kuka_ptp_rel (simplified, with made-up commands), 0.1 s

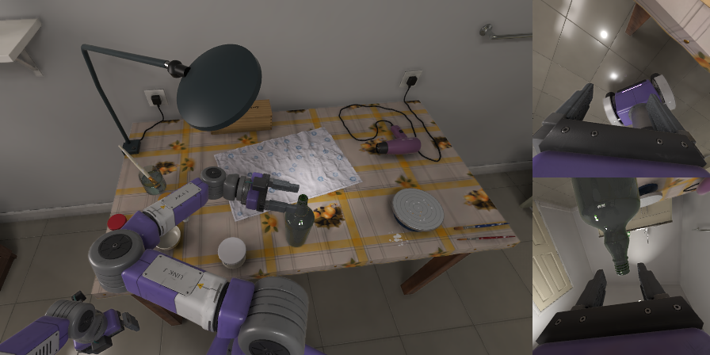R joints -11 92 -95 114 3 61 104, 109 -491 245, -96 -26 -10, 26 -97 1, 56. L joints -4 65 21 101 -64 43 -142, 423 -21 27, -1 -1 -100, -58 -82 1, 94. Torso joints 215. Camera 1 -68 897, 25 -56 -79, -91 -41 0

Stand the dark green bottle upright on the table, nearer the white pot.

R: PTP_REL {A1 -0.87, A2 -0.36, A3 -0.56, A4 -1.16, A5 -0.48, A6 2.00, A7 -0.34}
